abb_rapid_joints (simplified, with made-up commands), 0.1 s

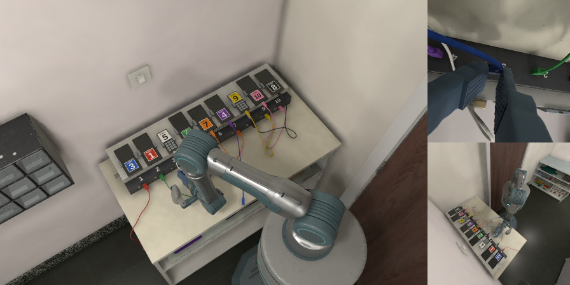R joints -30 73 120 21 -74 12, 559 204 860, 88 10 -47, -6 99 11, 14. Torso joints 346. Base. Camera -120 429 2403, 42 -24 -88, -55 -84 -3
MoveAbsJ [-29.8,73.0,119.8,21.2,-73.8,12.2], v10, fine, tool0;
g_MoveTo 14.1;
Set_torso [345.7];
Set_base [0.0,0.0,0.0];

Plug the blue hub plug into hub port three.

MoveAbsJ [-28.7,73.5,116.8,21.0,-71.4,11.4], v150, fine, tool0;
g_MoveTo 0.0;
Set_base [0.1,0.1,0.0];
